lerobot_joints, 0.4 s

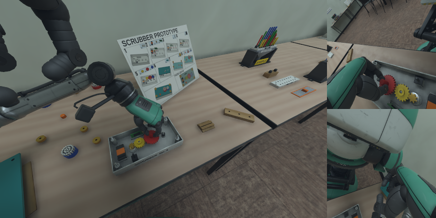R joints 137 6 -75 83 151 -95 -63, 318 106 314, -1 0 -100, -91 41 1, 10, tips 18 29 106, 17 65 108, 6 43 74, -10 40 66, -22 39 60. L joints 91 48 -69 116 105 -73 -40, 439 41 53, 0 0 -100, 24 97 0, 4, tips 16 -34 124, 16 -60 125, 6 -45 63, -10 -42 56, -22 -41 51. Torso joints 92. Base. Head 0 26. Camera 243 0 372, 70 0 -72, 0 -100 0
{"right_j1.pos": 137.4, "right_j2.pos": 6.3, "right_j3.pos": -74.8, "right_j4.pos": 82.7, "right_j5.pos": 151.3, "right_j6.pos": -94.6, "right_j7.pos": -63.2, "right_grip.pos": 10, "right_thumb_x.pos": 17.7, "right_thumb_y.pos": 29.1, "right_thumb_z.pos": 106.4, "right_index_x.pos": 17.4, "right_index_y.pos": 65.0, "right_index_z.pos": 107.9, "right_middle_x.pos": 6.5, "right_middle_y.pos": 43.1, "right_middle_z.pos": 73.8, "right_ring_x.pos": -9.7, "right_ring_y.pos": 40.2, "right_ring_z.pos": 65.7, "right_little_x.pos": -21.7, "right_little_y.pos": 38.7, "right_little_z.pos": 59.5, "left_j1.pos": 91.4, "left_j2.pos": 47.8, "left_j3.pos": -68.6, "left_j4.pos": 116.2, "left_j5.pos": 105.0, "left_j6.pos": -72.8, "left_j7.pos": -39.6, "left_grip.pos": 4, "left_thumb_x.pos": 16.0, "left_thumb_y.pos": -33.9, "left_thumb_z.pos": 124.0, "left_index_x.pos": 16.4, "left_index_y.pos": -59.9, "left_index_z.pos": 125.4, "left_middle_x.pos": 6.5, "left_middle_y.pos": -45.1, "left_middle_z.pos": 62.9, "left_ring_x.pos": -10.4, "left_ring_y.pos": -42.0, "left_ring_z.pos": 56.0, "left_little_x.pos": -21.9, "left_little_y.pos": -41.4, "left_little_z.pos": 51.2, "t1.pos": 92.0, "forward.pos": 0.0, "left.pos": 0.0, "turn_left.pos": 0.0, "pan.pos": 0.0, "tilt.pos": 25.6}

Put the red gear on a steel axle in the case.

{"right_j1.pos": 137.4, "right_j2.pos": 6.3, "right_j3.pos": -74.8, "right_j4.pos": 82.7, "right_j5.pos": 151.3, "right_j6.pos": -94.6, "right_j7.pos": -63.2, "right_grip.pos": 10, "right_thumb_x.pos": 17.6, "right_thumb_y.pos": 29.5, "right_thumb_z.pos": 106.4, "right_index_x.pos": 17.3, "right_index_y.pos": 64.8, "right_index_z.pos": 107.8, "right_middle_x.pos": 6.4, "right_middle_y.pos": 43.2, "right_middle_z.pos": 73.4, "right_ring_x.pos": -10.0, "right_ring_y.pos": 40.7, "right_ring_z.pos": 65.6, "right_little_x.pos": -21.5, "right_little_y.pos": 38.7, "right_little_z.pos": 59.5, "left_j1.pos": 90.8, "left_j2.pos": 47.9, "left_j3.pos": -68.9, "left_j4.pos": 116.1, "left_j5.pos": 104.5, "left_j6.pos": -72.4, "left_j7.pos": -40.0, "left_grip.pos": 0, "left_thumb_x.pos": 17.3, "left_thumb_y.pos": -41.9, "left_thumb_z.pos": 121.5, "left_index_x.pos": 17.4, "left_index_y.pos": -51.9, "left_index_z.pos": 122.9, "left_middle_x.pos": 6.5, "left_middle_y.pos": -45.1, "left_middle_z.pos": 62.8, "left_ring_x.pos": -10.6, "left_ring_y.pos": -42.3, "left_ring_z.pos": 55.6, "left_little_x.pos": -21.2, "left_little_y.pos": -40.7, "left_little_z.pos": 51.4, "t1.pos": 92.0, "forward.pos": -0.1, "left.pos": -0.1, "turn_left.pos": 0.0, "pan.pos": 0.0, "tilt.pos": 25.7}
